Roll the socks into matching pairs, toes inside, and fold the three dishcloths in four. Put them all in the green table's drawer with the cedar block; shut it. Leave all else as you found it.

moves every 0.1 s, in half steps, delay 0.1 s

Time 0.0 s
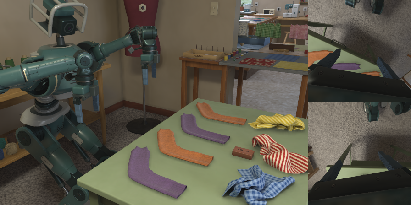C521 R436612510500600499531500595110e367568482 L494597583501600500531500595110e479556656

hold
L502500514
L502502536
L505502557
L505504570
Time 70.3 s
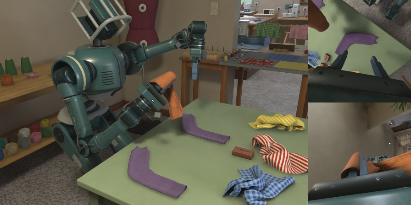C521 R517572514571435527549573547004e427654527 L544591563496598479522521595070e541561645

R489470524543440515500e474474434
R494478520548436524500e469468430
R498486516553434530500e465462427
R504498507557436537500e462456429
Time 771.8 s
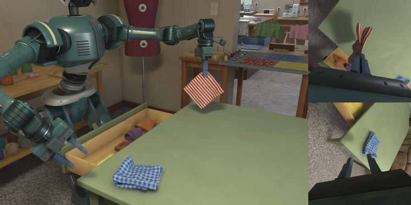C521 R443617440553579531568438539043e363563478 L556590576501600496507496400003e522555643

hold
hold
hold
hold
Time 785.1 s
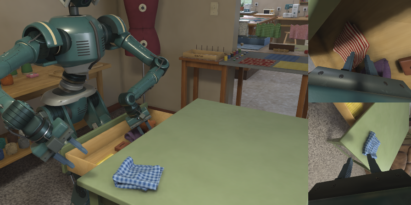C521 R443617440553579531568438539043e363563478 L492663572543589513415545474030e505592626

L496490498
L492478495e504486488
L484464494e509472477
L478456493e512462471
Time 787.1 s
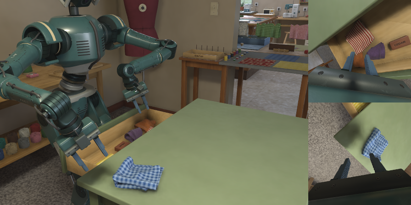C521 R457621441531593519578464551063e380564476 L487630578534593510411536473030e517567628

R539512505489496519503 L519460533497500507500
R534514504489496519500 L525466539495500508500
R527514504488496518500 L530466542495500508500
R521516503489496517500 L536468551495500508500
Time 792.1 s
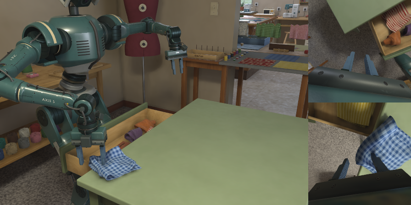C521 R444641472500600500600500495066e371566477 L532606642512599493405509471030e489550711

R498484501500502488500
R497476499499502484500
R498474501499500484500
R498478501499500484500
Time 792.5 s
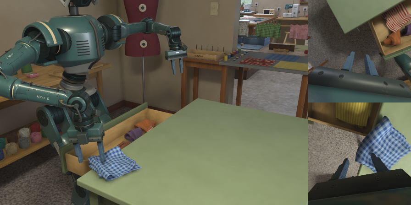C521 R443637472510599499599490493066e365564478 L532606642512599493405509471030e489550711

R498484501498502482500
R499490498498502475500
R502496499498502468500
R502498499497502466500
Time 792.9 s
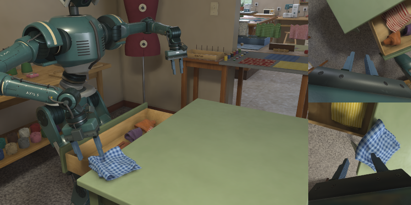C521 R443635472527596498596472492066e356560480 L532606642512599493405509471030e489550711

R502498499496502464500
R502500496498502463500
R502500496498502463500
R506502498497500466500
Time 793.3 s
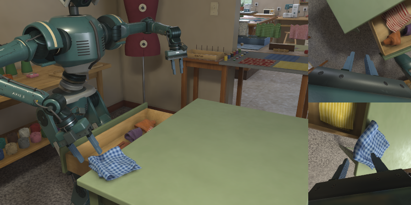C521 R444635472551586495585448492066e348556483 L532606642512599493405509471030e489550711

R509504499496500469500
R511508498496502469500
R509510496496502472500
R508508497496502476500
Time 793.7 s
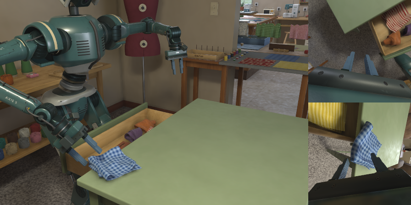C521 R446636471569572493572431493066e345555484 L532606642512599493405509471030e489550711

R507506500498500482500
R507504500499500484500
R507504503500500486500
R509504506500498488500e494520506
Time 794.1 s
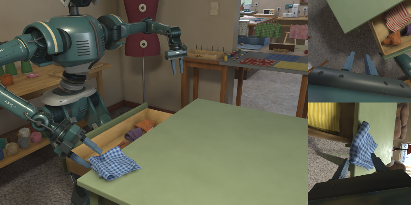C521 R447637471577563493563422494066e345557484 L532606642512599493405509471030e489550711

R506502506498500489500e489526509 Le500500500
R500502500499502491500
R499500498499500491500
R502502499499500491500
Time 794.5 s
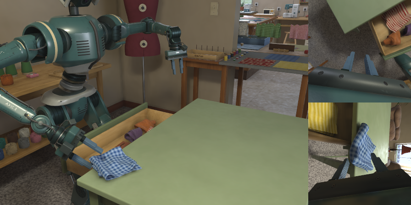C521 R448638472581558492557418494066e343562486 L532606642512599493405509471030e489550711

R503498498498500489500
R499502498
hold
hold
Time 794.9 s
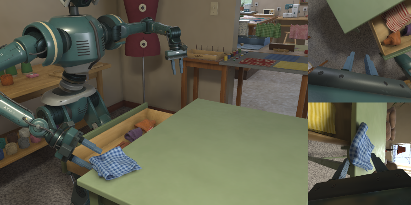C521 R448638472584554492554416495066e341565488 L532606642512599493405509471030e489550711

R500500500
R500500500500502500490
R500498500
R500496500
R500494500
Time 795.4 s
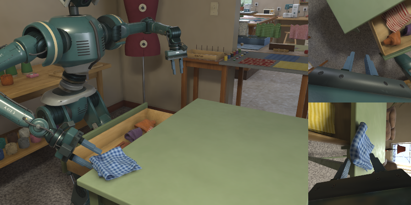C521 R448638472584554491554416494056e341565488 L532606642512599493405509471030e489550711

hold
hold
R500502500502500499460
R500502500502500499460
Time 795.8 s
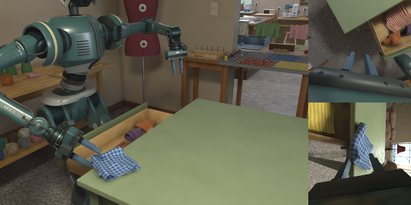C521 R448637472584554491553416494056e341565488 L532606642512599493405509471030e489550711

R500500500500500500460
R500498500500500500460
R500500500500500500464
R500500500
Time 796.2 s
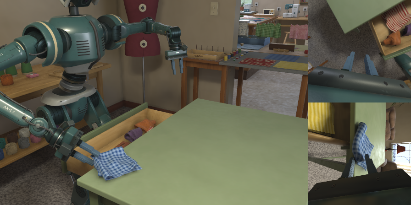C521 R448637472584554491553416494023e341565488 L532606642512599493405509471030e489550711

hold
hold
hold
hold
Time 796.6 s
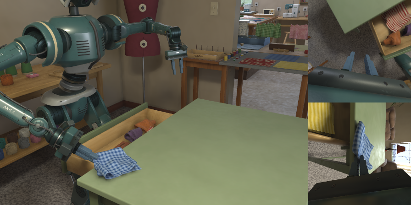C521 R448637472584554491553416494004e341565488 L532606642512599493405509471030e489550711

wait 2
R504494502501498504500
R506488501499500510500
R508480497500500512500
R503482498502500511500
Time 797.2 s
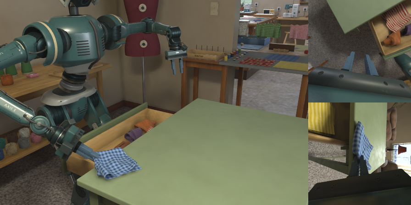C521 R449635472582557491557418494004e343560485 L532606642512599493405509471030e489550711

R501480494502502511500
R502478496500502512500
R504474499502500513500
R507470500502498513500
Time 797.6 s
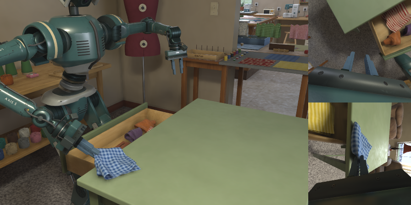C521 R450631471577563491563423493004e344555484 L532606642512599493405509471030e489550711

R510470501502498513500
R513468501502500513500
R516466502503500515500
R517464501503500519500
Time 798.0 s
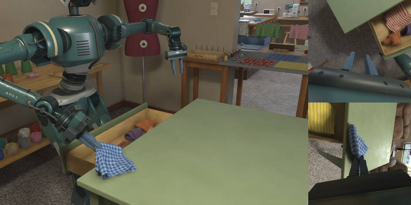C521 R452625471570571492571430493004e345555484 L532606642512599493405509471030e489550711

R517464501504500524500
R522462500504500524500e533520485
R525460498503500527500
R528458499503500527500
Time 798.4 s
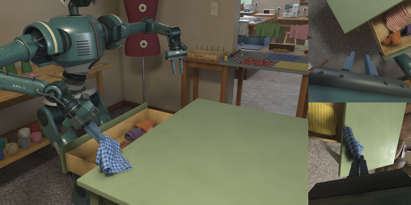C521 R456616471558582494581442491004e352559481 L532606642512599493405509471030e489550711

R527458501503500527500
R529458500503500527500
R529462500503500527500
R531464499501500523500
